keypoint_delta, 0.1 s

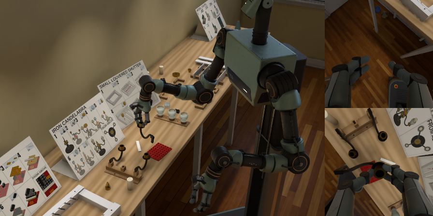R -104 1218 1757, -14 99 -1, -58 -7 81, 16, tips 0 -17 145, 12 16 146, -12 16 146. L 138 1236 1195, -41 88 -24, -33 10 94, 42, tips 0 30 146, 12 -29 147, -12 -29 147. Base. Camera 1424, 0 54 84, 100 0 0

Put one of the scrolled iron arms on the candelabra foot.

R512485518491499517499499485t500525487i500481492m500482492 L500500500499501504502500496t500500500i500500500m500500500 B500500500
